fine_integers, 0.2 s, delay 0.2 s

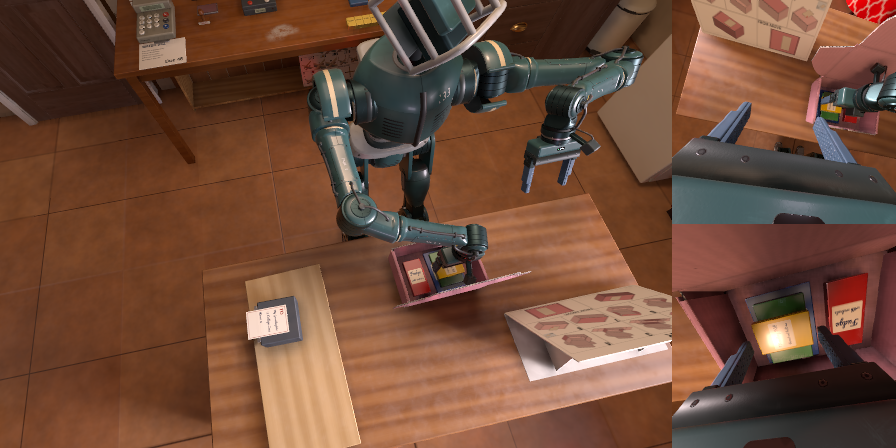R 463 57 927, 1 0 -100, 3 -100 0, 90. L 369 265 1172, 50 0 -87, 0 -100 0, 88. Base. Camera 701 -328 1984, -39 7 -92, 22 98 -2
46331,5684,92750,31412,498,151,9004,36872,26505,117182,30336,19,8151,8765,0,0,0

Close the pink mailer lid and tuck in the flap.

45917,159,100035,31521,1109,1828,6892,36840,26460,117185,30336,16,8158,8765,-10,-16,1
